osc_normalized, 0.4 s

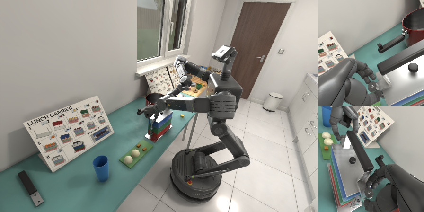R 373 59 192, 0 18 -98, 97 24 4, 29, tips 11 24 124, 24 67 125, 6 69 126, -10 41 60, -21 39 54. L 473 252 191, -4 -17 -98, -89 45 -4, 26, tips 21 -27 124, 23 -68 125, 5 -67 124, -9 -40 58, -22 -40 52. Base. Camera 363 1037 764, 8 -85 -51, -99 -14 9

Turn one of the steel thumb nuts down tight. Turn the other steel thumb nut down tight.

[0.001, 0.009, 0.005, -0.005, 0.002, 0.015, 0.37, 0.011, 0.004, 0.000, 0.000, 0.002, 0.000, 0.000, 0.000, 0.000, 0.000, -0.005, 0.027, 0.002, 0.001, 0.018, 0.001, 0.008, -0.003, 0.000, 0.000, 0.000, 0.38, -0.033, 0.004, 0.002, 0.004, -0.001, 0.002, 0.006, -0.011, 0.007, -0.003, 0.006, 0.038, 0.000, 0.008, 0.034, 0.000, 0.000, 0.000]
